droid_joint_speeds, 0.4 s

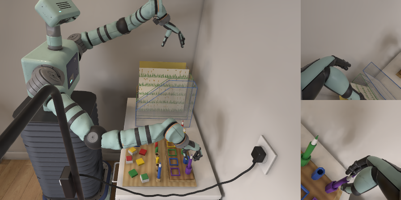R joints 51 40 -14 60 61 -73 26, 671 -371 122, 5 1 -100, 100 0 5, 21, tips 12 23 105, 20 57 105, 5 57 105. L joints 113 31 -55 59 106 -117 87, 602 36 489, 0 0 -100, -100 0 0, 81, tips 13 10 103, 18 -89 104, 3 -90 105. Torso joints 273. Camera 444 -965 799, 5 84 -54, 100 -3 5

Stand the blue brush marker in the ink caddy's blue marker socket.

[-0.22, 0.26, 0.16, 0.68, 0.30, -0.54, 0.40, 0.68, 0.002, -0.004, 0.000, 0.000, 0.004, 0.000, 0.000, 0.004, 0.000, 0.00, 0.00, 0.00, 0.00, 0.00, 0.00, 0.00, 0.00, 0.000, 0.000, 0.000, 0.000, 0.000, 0.000, 0.000, 0.000, 0.000, 0.000]
